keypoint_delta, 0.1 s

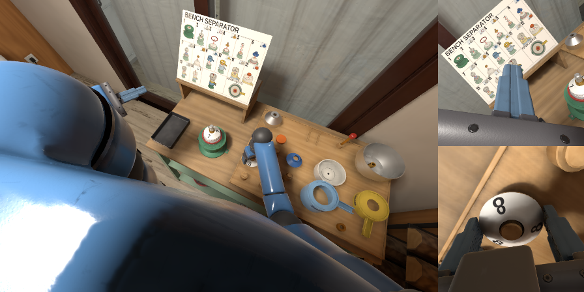R 166 810 330, 0 100 0, 95 0 31, 77. L -235 399 383, 71 21 67, 39 67 -63, 0. Base. Camera 852, 0 90 44, 100 0 0

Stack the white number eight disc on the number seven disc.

R500491500504501502496501499 L500500500502503497498497503 B500500500
